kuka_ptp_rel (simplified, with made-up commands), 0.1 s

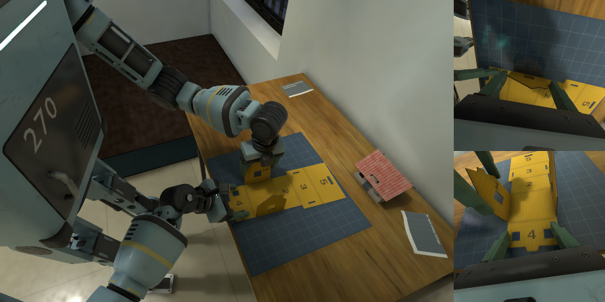R joints 29 21 -68 98 -19 -55 -117, 418 -18 770, 74 25 -63, 32 -95 -1, 83. L joints 47 -1 -37 71 20 -102 -41, 484 63 817, -1 2 -100, 98 22 0, 87. Torso joints 505. Base. Camera 363 -324 1416, 4 61 -79, 100 -6 1

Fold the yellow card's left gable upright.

L: PTP_REL {A1 0.36, A2 -0.97, A3 0.18, A4 -1.57, A5 0.24, A6 1.19, A7 -0.03}
L: GRIP(84.5)
